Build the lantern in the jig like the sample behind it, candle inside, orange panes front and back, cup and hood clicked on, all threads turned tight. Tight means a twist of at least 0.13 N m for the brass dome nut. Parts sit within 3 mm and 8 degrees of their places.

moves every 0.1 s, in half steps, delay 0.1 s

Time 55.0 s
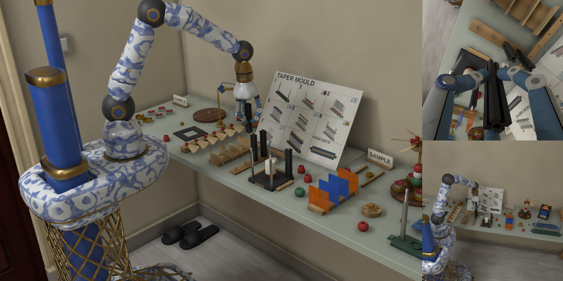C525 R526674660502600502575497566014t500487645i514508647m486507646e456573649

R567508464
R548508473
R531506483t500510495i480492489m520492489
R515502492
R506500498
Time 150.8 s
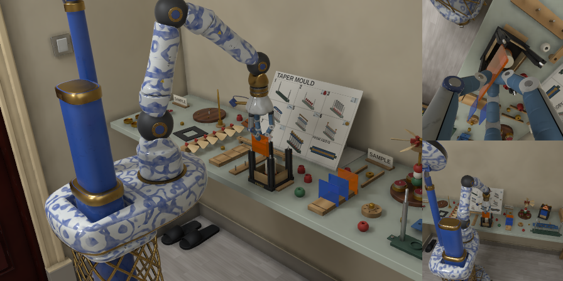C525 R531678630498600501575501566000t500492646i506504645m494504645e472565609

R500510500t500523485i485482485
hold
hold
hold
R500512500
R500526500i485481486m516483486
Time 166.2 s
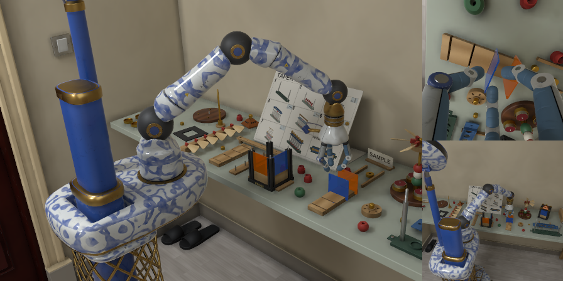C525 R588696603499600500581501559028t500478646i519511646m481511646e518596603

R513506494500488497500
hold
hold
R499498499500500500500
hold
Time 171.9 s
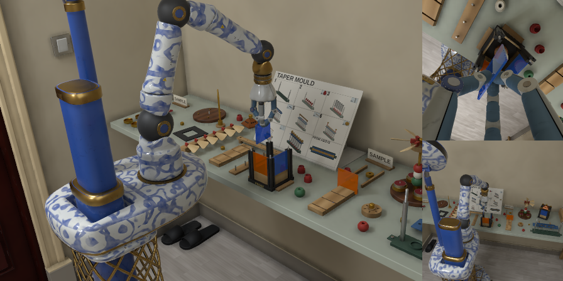C525 R533671644497600503569504428000t500491646i505504646m495504645e471566615

hold
hold
hold
R501510501499502501500
R501520501
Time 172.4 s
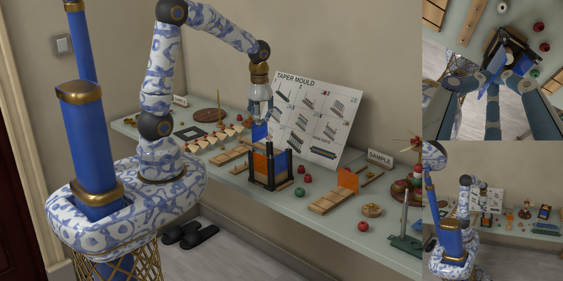C525 R532671645497600504567505426000t500491646i505504646m495504645e471566615

R503524500496502501500
R501520499496502501500
R500512500
hold
R500500500
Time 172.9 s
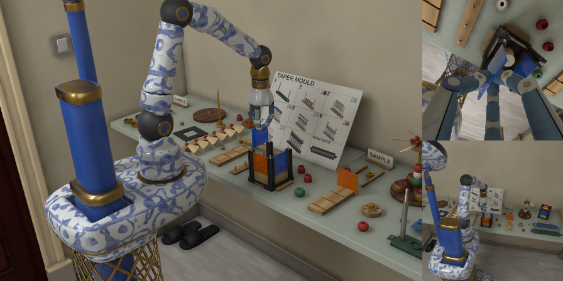C525 R532676645496600501565504424000t500491646i505504646m495504645e474567618

hold
hold
R500506500
R500514500
R500516500
R500514500
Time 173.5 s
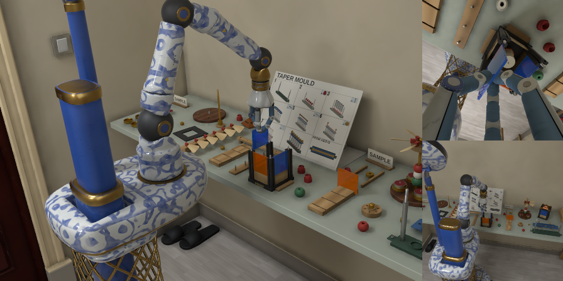C525 R532678645496600501565504424000t500491646i505504646m495504645e475567618

R500510500
hold
hold
hold
R500510500
R500526500
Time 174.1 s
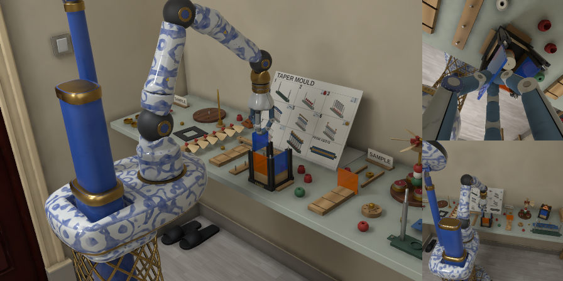C525 R532679645496600501565504424000t500491646i505504646m495504645e476568619

R500544500
R500554500
R500552500
R499544499
R500532500
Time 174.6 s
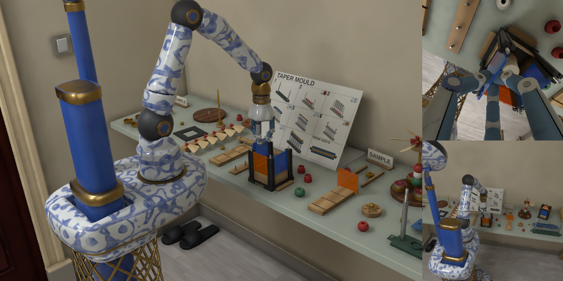C525 R532692645496600501565504424000t500491646i505504646m495504645e482572624

R500520500t500516491i482489486m519489486
R500510500t500505497i493496496m507496496
Rt500499500i501500500m499500500
Rt500499500i501500500m499500500
Rt500499500i501501500m499501500
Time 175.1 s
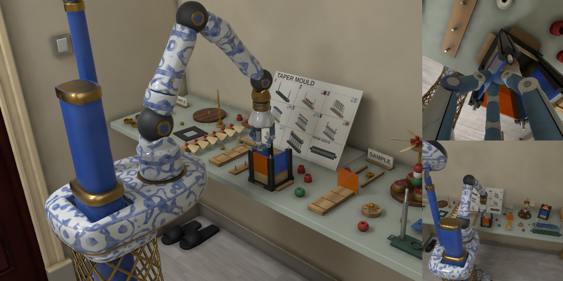C525 R532695646496600501565504424003t500489646i507505647m493505646e484573625

Rt500498499i502501499m498501499
Rt500496500i505502500m496502500
Rt500495500i505502500m495502500
Rt500498500
Ri503501500m497501501
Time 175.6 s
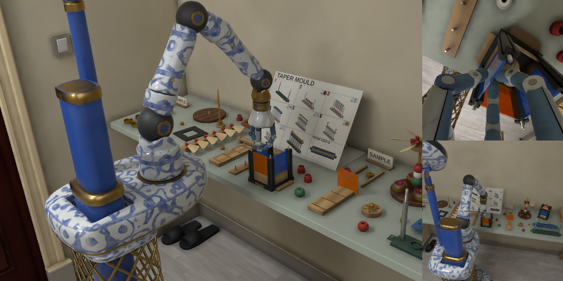C525 R532695646496600501565504424013t500483646i512507646m489507646e484573625

Rt500501500
hold
hold
R499486499
R501470499
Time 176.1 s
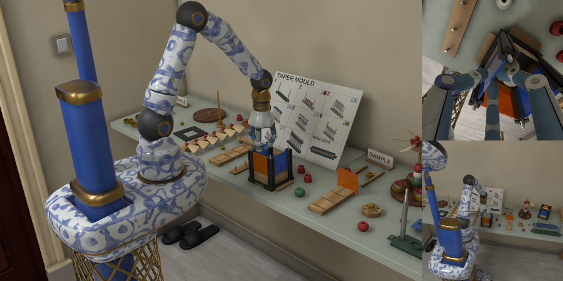C525 R532694645496600501565504424015t500484646i513508646m487508647e483572624

R504446496500498500500
R510432494500494500500t500497500i503502500m497502500
R525428489500484500500t500494500i506503500m494503500
R539438481500474500500
R560462471500460500500m496502500
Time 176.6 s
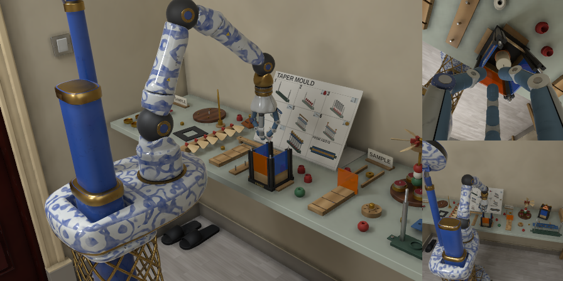C525 R537678643496600501573504432025t500479646i518510646m483510647e478569618

R576488462501450499500
R592514453501440499500e567528491
R601534448500434497500e580538488
R607542445502430496500
R607544445502428496500
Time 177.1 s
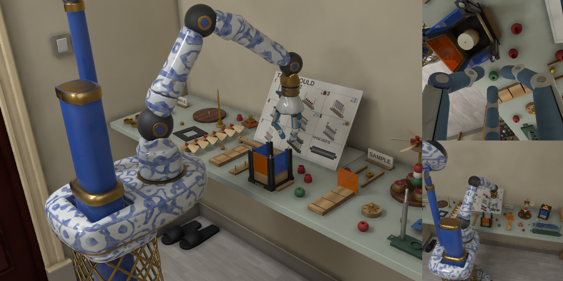C525 R561682630497600501598504481028t500478646i519511646m481511647e495577615

R608544444502428496500
R608544447502428496500
R602542449500432497500
R593538452499436496500
R580532458500446494500
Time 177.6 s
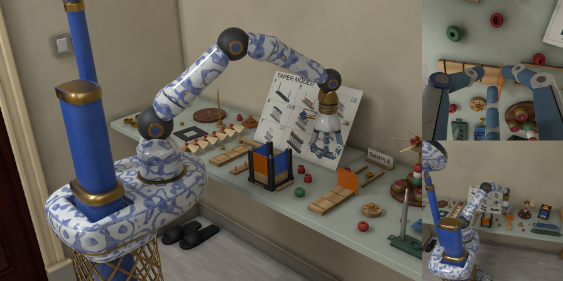C525 R588693615497600500590502543028t500478646i519511646m481511647e517595607

R564526467502456496500
R548520479500468497500
R531514486499480499500
R514506495500490497500
hold
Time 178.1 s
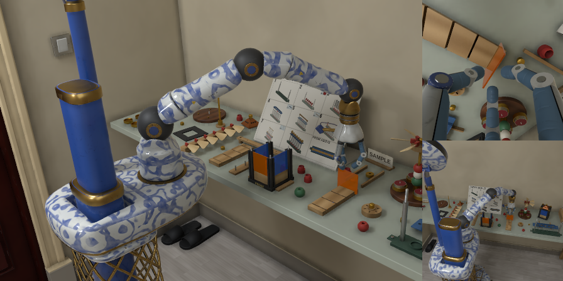C525 R599698609499600500576501565028t500478646i519511646m481511647e524606603

hold
hold
R501508501
R504516502499500501500
R504526502
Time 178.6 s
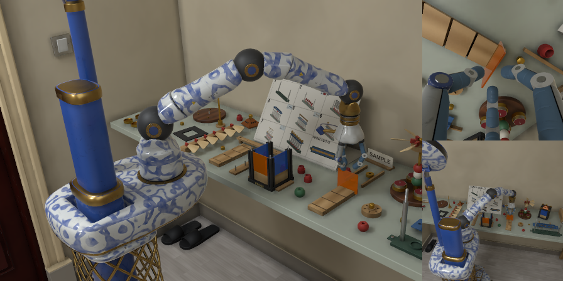C525 R600699609499600500576501565028t500478646i519511646m481511647e525607603

R501532501
R500530500
R500520500
R500510500
R500504500
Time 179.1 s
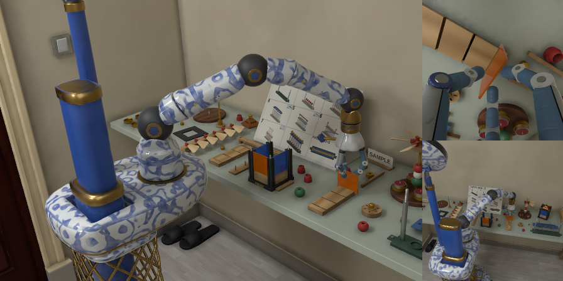C525 R600706610499600500576501565028t500478646i519511646m481511647e526611604

hold
Rt500504500i496498500m504497500
hold
Rt500504500i496498500m505498500
Rt500504500i496498500m505498500
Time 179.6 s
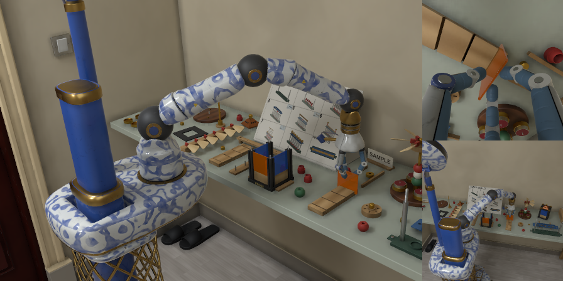C525 R600706610499600500576501565020t500482646i516509646m484509647e526611604

Rt500504500i496498500m505498500
Rt500504500i496498500m505497500
Rt500504500i496498500m505497500
Rt500504500i496498500m505497500
Rt500504500i496498500m505497499
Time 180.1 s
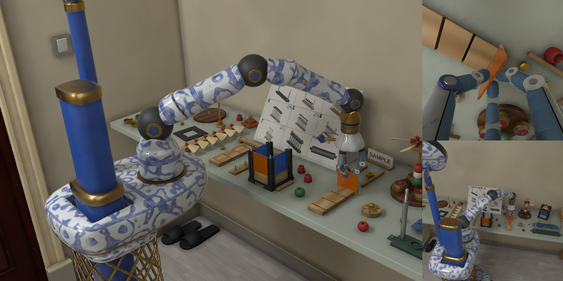C525 R600706610499600500576501565007t500488647i511506647m491506647e526611604

Rt500499500i495497500m505496499
Rt500499500i495497500
Rt500506497i495497496m506496496
Rt500515493i486492489m516491488
Rt500522488i478487481m524486480
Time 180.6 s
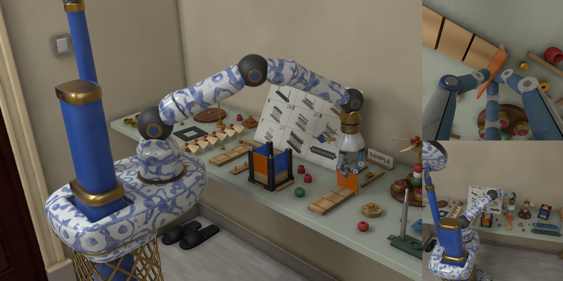C525 R600706610499600500576501565001t500489646i507504646m495504646e526611604

Rt500521487i476486481m525485479
hold
hold
R501490501497500500500
R501480501493500501500
R501466501
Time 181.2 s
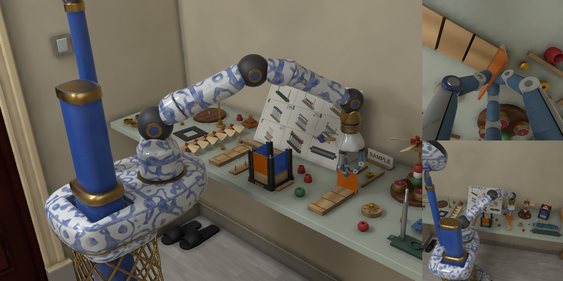C525 R600704610499600499576502565000t500491646i506504645m495504646e526610605

R500452500497500500500
R499428499
R499408501
R491398505
R479398513
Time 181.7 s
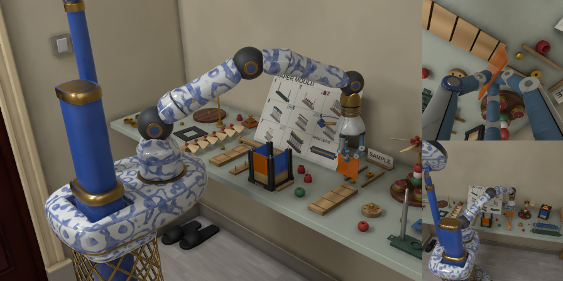C525 R600687610499600496576503565000t500491646i506504645m495504646e522602605

R460418525
R443442538
R422468554
R404486564
R394496570500500503500
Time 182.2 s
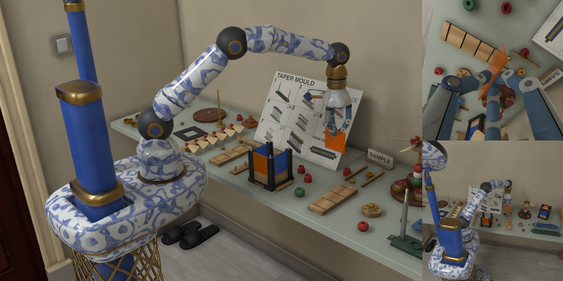C525 R585671620499600496576503565000t500491646i506504645m495504646e507585609

R392500572
R394502570
R397502568
R410502558
R429502547
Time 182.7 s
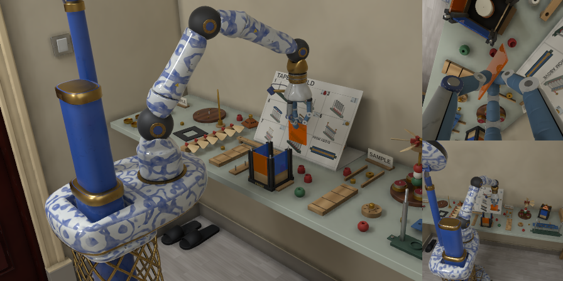C525 R558671639499600496576503565000t500491646i506504645m495504646e489573614

R450500534
R466500522
R484500512501500501500
R496500504
hold
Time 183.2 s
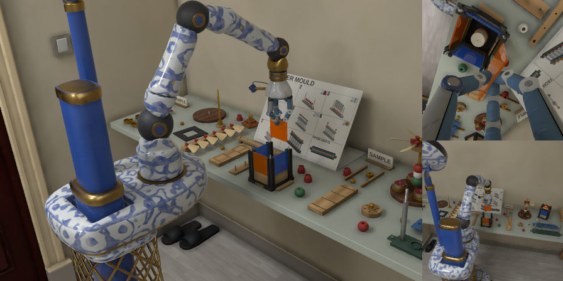C525 R548671646498600496576504565000t500491646i506504645m495504646e485571615

R501500499501500501500
hold
R500500500
hold
R497508500499500499500
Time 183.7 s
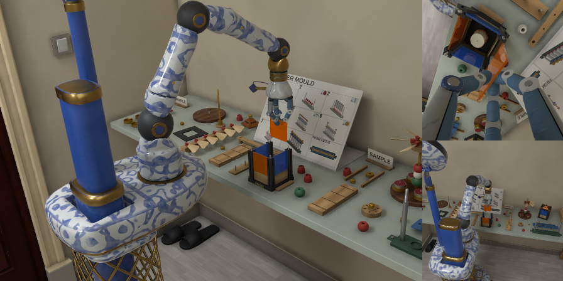C525 R548671645498600497576504565000t500491646i506504645m495504646e485571615

R497518500
R497524500500500497500
R499522499500500497500
hold
hold
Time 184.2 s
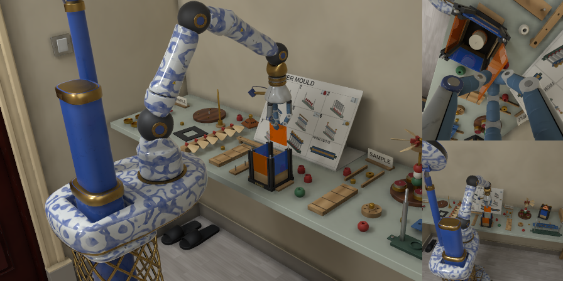C525 R548676645499600496576503565000t500491646i506504645m495504646e486572616

R500500500
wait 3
R501500499499498499500
hold
R500500500500500500500
hold
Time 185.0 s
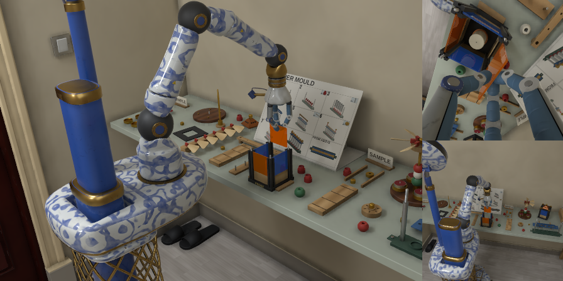C525 R548676645500600496576503565000t500491646i506504645m495504646e486572616

hold
hold
R499500501
hold
hold
R500500500
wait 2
R500506500
R500512500
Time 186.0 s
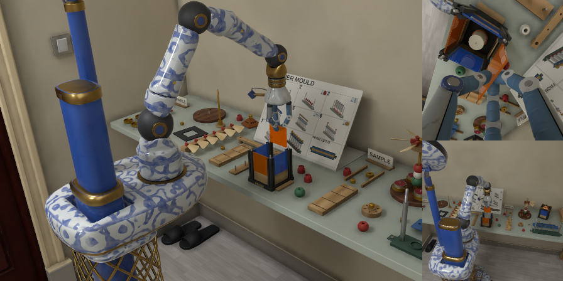C525 R548677645500600496576503565000t500491646i506504645m495504646e487572616

R500514500
R500514500
hold
hold
hold
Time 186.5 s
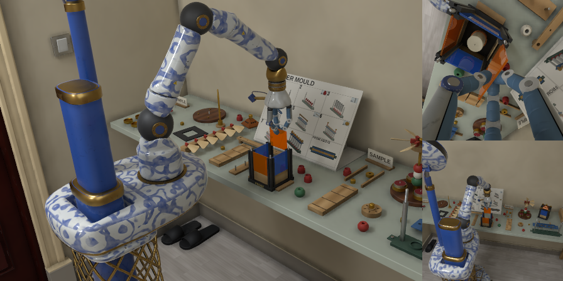C525 R548680645500600496576503565000t500491646i506504645m495504646e488572617

R499512499
R500528500
R500544500
R500554500
R500552500
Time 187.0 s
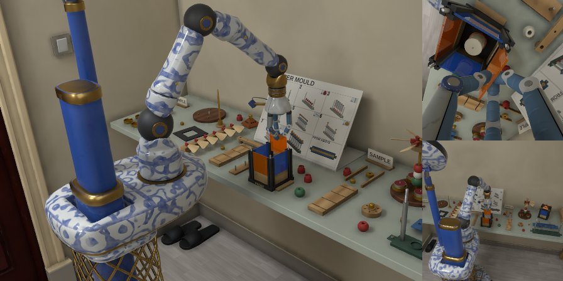C525 R548688645500600496576503565000t500491646i506504645m495504646e492575618

R500544500
R500532500
R500520500t500515492i482489487m519488486
R500510500t500505497i494496496m507496496
Rt500499500i501500500m499500500
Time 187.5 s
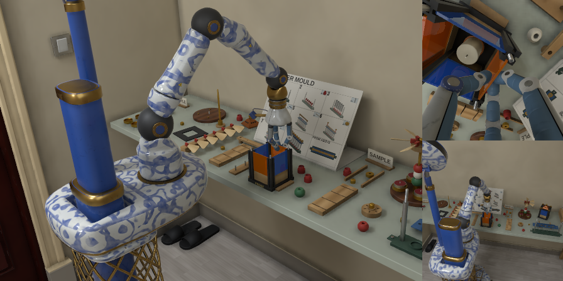C525 R548696645500600496576503565000t500490646i506504645m495504646e495578620

Rt500499500i501501500m499501500
Rt500499500i501501500m499501500
Rt500498499i502501499m498501499
Rt500497499i503501499m497501499
Ri502501500
Rt500499500
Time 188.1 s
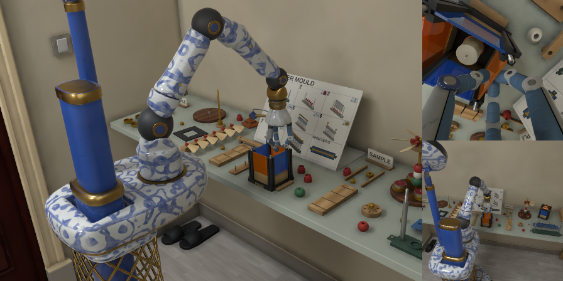C525 R548696645500600496576503565008t500486646i509506645m492506646e495578620

Rt500501500
Rt500500501i502501501m497501501
Rm496501501
Rt500499501i502501501
Ri502500500
Rt500499500i502500500
R500496500
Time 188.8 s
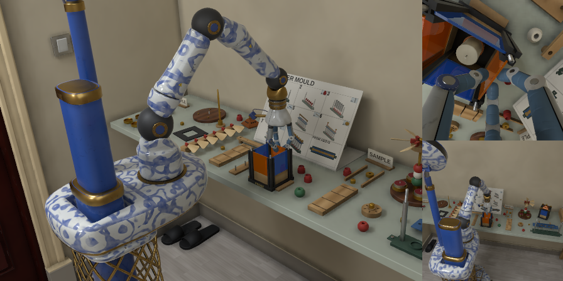C525 R548696645500600496576503565014t500485647i513507646m487508647e495578620

R500486500
R500470500
R500452500
R500440500
R499448499
